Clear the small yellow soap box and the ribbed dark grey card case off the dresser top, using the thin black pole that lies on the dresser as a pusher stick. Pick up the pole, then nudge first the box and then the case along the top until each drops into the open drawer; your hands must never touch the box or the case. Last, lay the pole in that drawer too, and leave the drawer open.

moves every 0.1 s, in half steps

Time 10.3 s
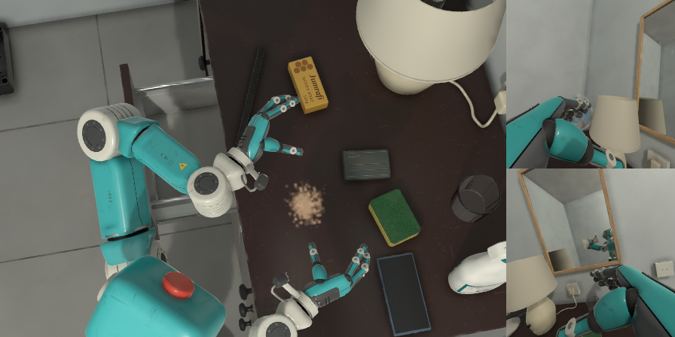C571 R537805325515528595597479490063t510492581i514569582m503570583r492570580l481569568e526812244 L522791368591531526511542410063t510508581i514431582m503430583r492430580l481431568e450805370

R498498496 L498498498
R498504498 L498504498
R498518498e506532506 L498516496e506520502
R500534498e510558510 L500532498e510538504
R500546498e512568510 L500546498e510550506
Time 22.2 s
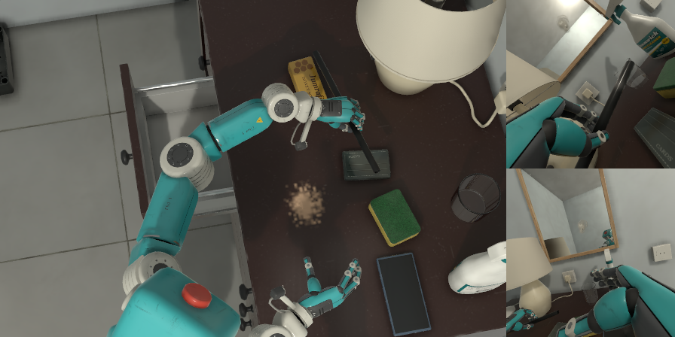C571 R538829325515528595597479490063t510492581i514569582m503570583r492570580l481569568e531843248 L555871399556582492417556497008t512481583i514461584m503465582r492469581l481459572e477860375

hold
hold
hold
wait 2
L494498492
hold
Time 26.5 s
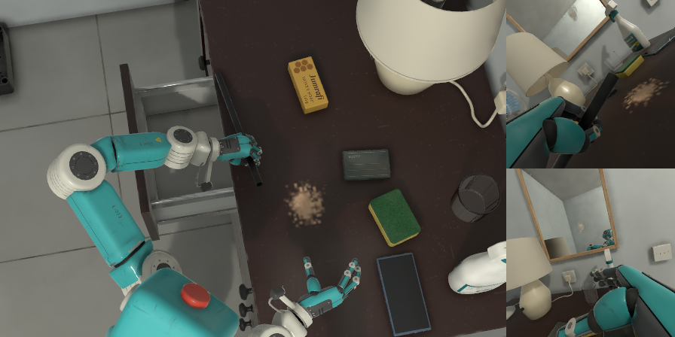C571 R537829325515528595597479490063t510492581i514569582m503570583r492570580l481569568e531843248 L508881385550586492416546471000t510470580i514466583m503468581r493473579l482457572e432837364

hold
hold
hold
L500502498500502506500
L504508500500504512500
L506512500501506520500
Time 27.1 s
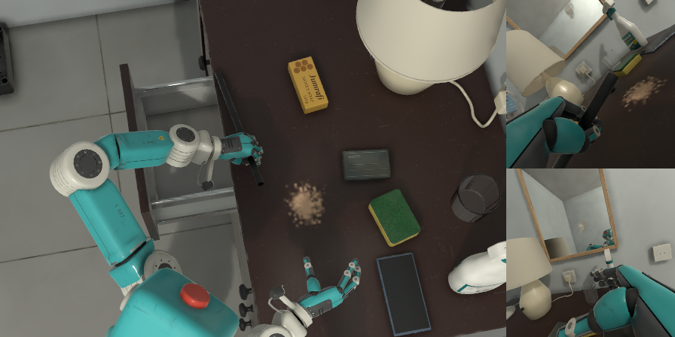C571 R537829325515528595597479490063t510492581i514569582m503570583r492570580l481569568e531843248 L508882385546588491414542472000t510470580i514466583m503468581r493473579l482457572e434835365

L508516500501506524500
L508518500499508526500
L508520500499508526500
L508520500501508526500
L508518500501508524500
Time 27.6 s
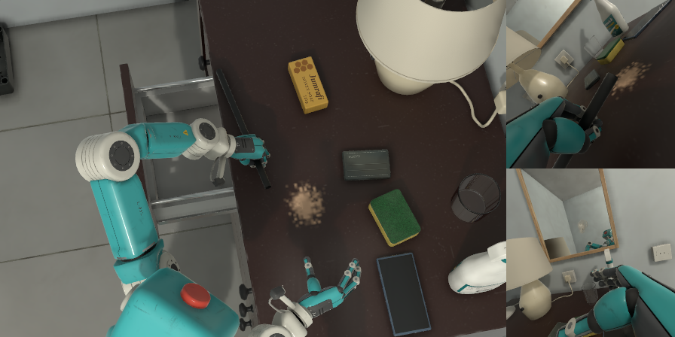C571 R538829325515528595597479490063t510492581i514569582m503570583r492570580l481569568e531843248 L510888386524596488405521478000t510470580i514466583m503468581r493473579l482457572e447826367

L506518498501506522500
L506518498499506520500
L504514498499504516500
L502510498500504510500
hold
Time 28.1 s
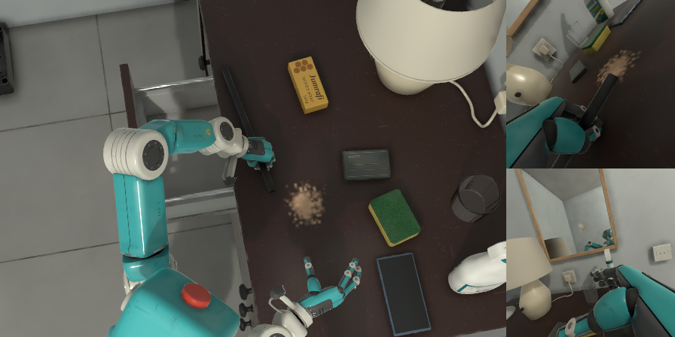C571 R538829325515528595597479490063t510492581i514569582m503570583r492570580l481569568e531843248 L512892386507599487402505483000t510470580i514466583m503468581r493473579l482457572e458823368

L498500498500500502500
hold
hold
Lt500508502i500496500m500492502r499492501l500498500
Lt500518502i500486500m500484501r498478502l500492500
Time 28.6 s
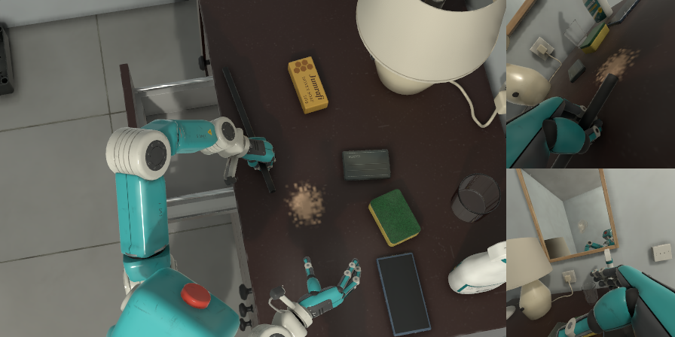C571 R537829325515528595597479490063t510492581i514569582m503570583r492570580l481569568e531843248 L512892386506599487401504483000t510471580i514465583m503466581r493472579l482457572e459823368

Lt500518502i500485500l500492500
Lm500489500r500487500l500493500
Lr501493499
hold
Lr500497500
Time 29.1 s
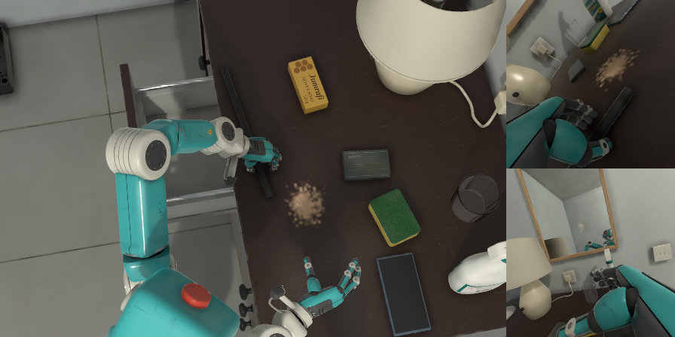C571 R537829325515528595597479490063t510492581i514569582m503570583r492570580l481569568e531843248 L512892386506599487401504483028t510488582i514450583m503450582r492450580l482448572e459823368

hold
hold
hold
hold
L498496498
